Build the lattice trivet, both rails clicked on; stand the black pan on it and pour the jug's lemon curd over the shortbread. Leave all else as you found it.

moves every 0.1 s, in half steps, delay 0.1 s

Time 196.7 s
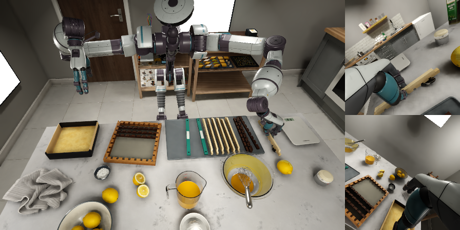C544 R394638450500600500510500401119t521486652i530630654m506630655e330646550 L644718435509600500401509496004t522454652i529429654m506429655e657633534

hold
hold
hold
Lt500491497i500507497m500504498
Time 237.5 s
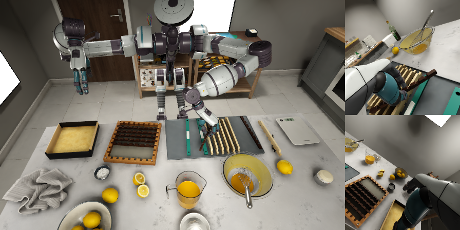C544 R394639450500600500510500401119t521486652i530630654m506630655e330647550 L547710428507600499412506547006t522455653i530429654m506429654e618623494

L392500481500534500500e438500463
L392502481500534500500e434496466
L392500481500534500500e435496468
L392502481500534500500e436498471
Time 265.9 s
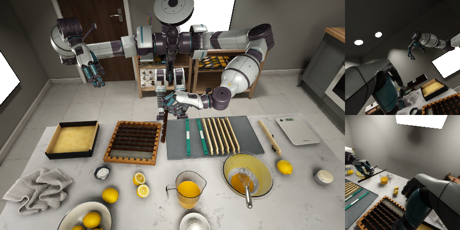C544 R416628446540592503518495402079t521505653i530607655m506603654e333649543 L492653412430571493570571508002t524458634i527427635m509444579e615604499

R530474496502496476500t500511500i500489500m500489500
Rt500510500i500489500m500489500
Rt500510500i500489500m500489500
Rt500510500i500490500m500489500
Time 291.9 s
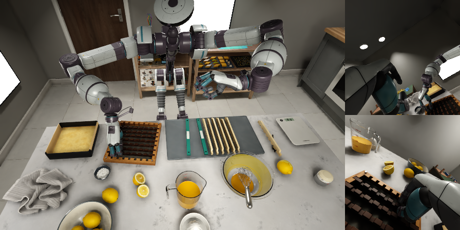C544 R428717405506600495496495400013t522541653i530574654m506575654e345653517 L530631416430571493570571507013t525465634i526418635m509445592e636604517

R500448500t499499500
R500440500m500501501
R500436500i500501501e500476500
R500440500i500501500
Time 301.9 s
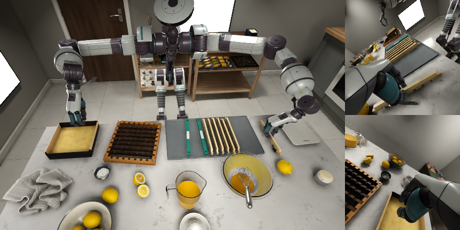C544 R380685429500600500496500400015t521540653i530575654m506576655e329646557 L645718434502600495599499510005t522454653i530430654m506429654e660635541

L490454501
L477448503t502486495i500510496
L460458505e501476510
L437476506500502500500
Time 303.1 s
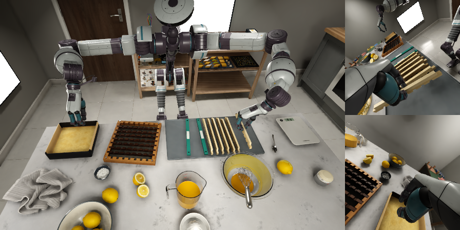C544 R380685430500600501496501400015t521540653i530575654m506576655e329646557 L601707438502600495600498506005t521455653i530430654m506429654e659627542

L393498502499504502500
L393500499499504502500
L394500498e469480453
L394500498500504500500
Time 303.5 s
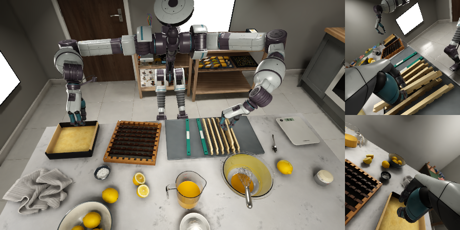C544 R380685429500600500496500400015t521540653i530575654m506576655e329647557 L577707438501600495600499503005t521455653i530430654m506429654e655624534

L395500496
L394500493499504502500
L395500491
L394500489501502503500
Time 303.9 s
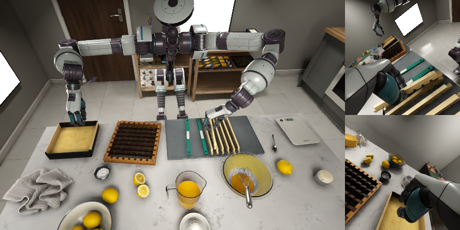C544 R380685429500600501496501400015t521540653i530575654m506576655e329646557 L555707437501600495600499501005t521455653i530430654m506429654e646619523

L395498487499504502500e444482441
L396498485
L394500484499502502500
L393500481499504502500
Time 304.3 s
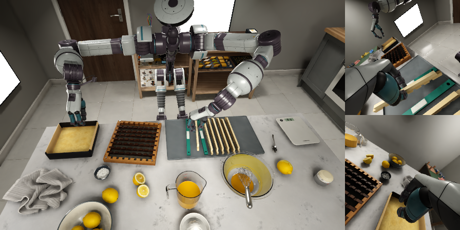C544 R380685429500600501496501400015t521540653i530575654m506576655e329647557 L532707434501600495600499499005t521455653i530430654m506429654e634616510

L396500481
L398500477500502500500
L396498476500504500500
L396500476499504502500
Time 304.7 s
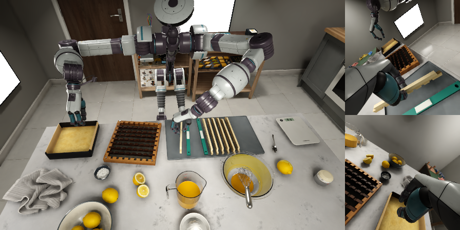C544 R380685429500600501496500400015t521540653i530575654m506576655e329647557 L509707430501600496600499496005t521455653i530430654m506429654e618614497

L396500476
L397500475499502502500
L397500475499504502500
L408506476
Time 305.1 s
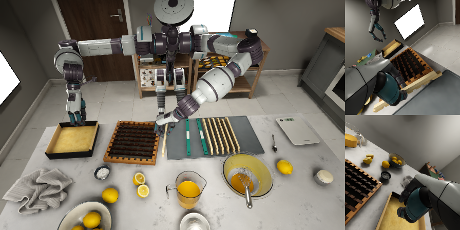C544 R380685429500600500496500400015t521540653i530575654m506576655e329647557 L487707424500600496600500494005t521455653i530430654m506429654e600615486

L422514479497502501500
L443518484497502501500
L462520490
L482514495
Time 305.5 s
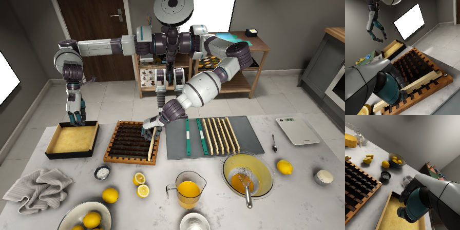C544 R380685429500600501496501400015t521540653i530575654m506576655e329647557 L471710421500600496600500492005t521455653i530430654m506429654e585619479

L495504497
hold
hold
hold
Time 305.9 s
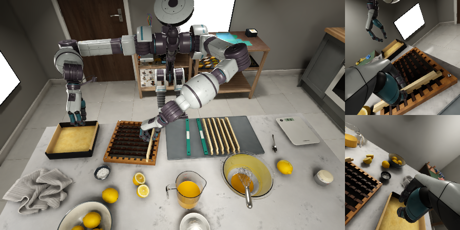C544 R380685429500600500496500400015t521540653i530575654m506576655e329647557 L470711420499600495600500492005t521455653i530430654m506429654e583620478

L496500507
L492498514500498500500
L491496516
L492494514500498500500
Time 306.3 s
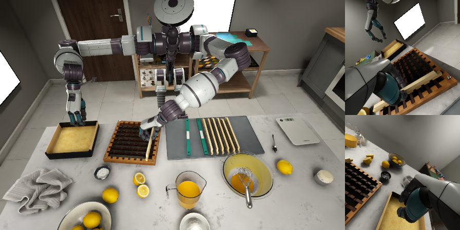C544 R380685429500600500496500400015t521540653i530575654m506576655e329647557 L469711422499600495600500493005t521455653i530430654m506429654e583619479

L494498510
hold
hold
hold
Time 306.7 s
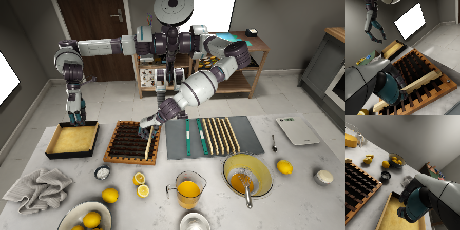C544 R380685429500600500496500400015t521540653i530575654m506576655e329647557 L468710423499600495600500493005t521455653i530430654m506429654e582617479

L500504500500498500500
L502508501
L500510500
L500512500
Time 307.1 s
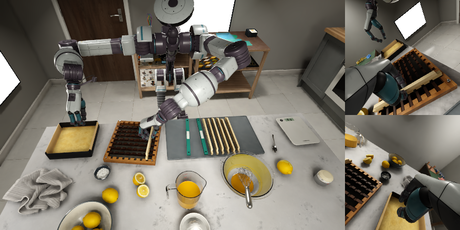C544 R380685429500600500496500400015t521540653i530575654m506576655e329647557 L468712424499600495600500494005t521455653i530430654m506429654e582618479

L501510503
L502508505
L501508503504500500500
L500514500507500499500
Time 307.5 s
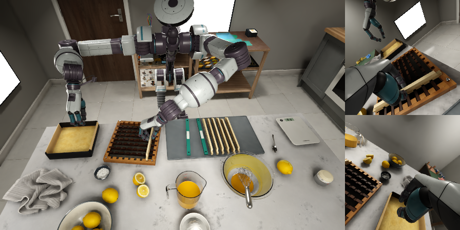C544 R380685429500600500496500400015t521540653i530575654m506576655e329647557 L468713424499600495600500494005t521455653i530430654m506429654e583618479

L499518497
L499516497503500499500
L499510497
hold
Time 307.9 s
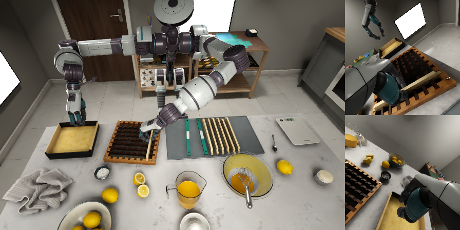C544 R380685429500600500496500400015t521540653i530575654m506576655e329647557 L468717424500600499600500494005t522455652i530430654m506429654e582622478

L500500500
hold
Lt502489497i499507498m500504498
Lt501496499i500502499m500501499
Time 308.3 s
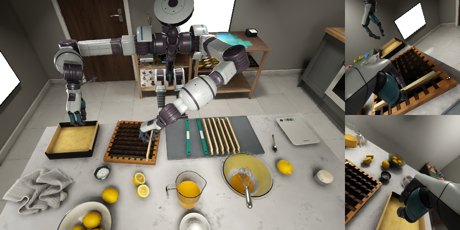C544 R380685429500600500496500400015t521540653i530575654m506576655e329647557 L468717424500600499600500494005t522455653i530430654m506429654e581622478

Lt500501500i501500500m500499500
Li500499500
Lt500501500m500499500
Li500499500m500499500
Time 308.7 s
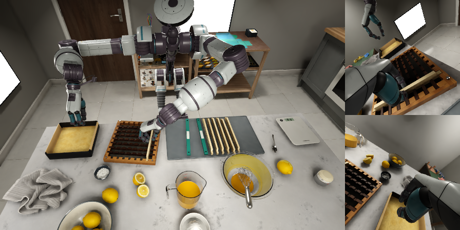C544 R380685429500600500496500400015t521540653i530575654m506576655e329647557 L468717424500600499600500494008t522456653i530428655m506427654e581622478

Lt500502500i500498500m500498500
hold
hold
hold
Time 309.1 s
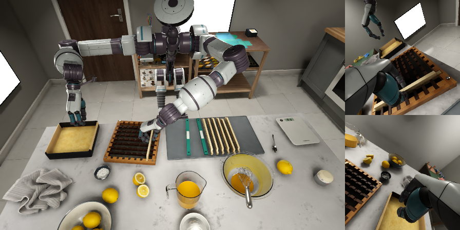C544 R380685429500600500496500400015t521540653i530575654m506576655e329647557 L468717424500600499600500494011t521458653i530426655m506425654e581622478

L500500500t500501500
L500490500
L500478500
L502464501i500499500
